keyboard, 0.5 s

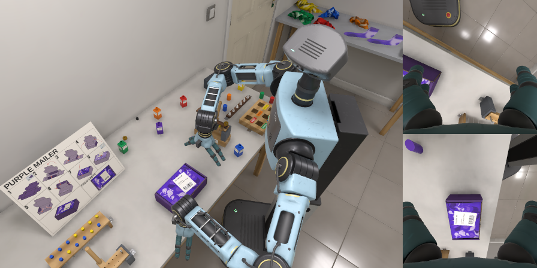R 32 928 702, 0 100 0, 79 0 -61, 112, tips 19 -94 113, 19 93 114, -19 93 114, -19 -91 115. L -34 977 353, 0 100 0, -15 0 -99, 112, tips 19 83 121, 19 -83 121, -19 -83 121, -19 82 121. Base. Camera 1117, 2 75 66, 100 -2 0

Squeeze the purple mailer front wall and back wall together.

esc
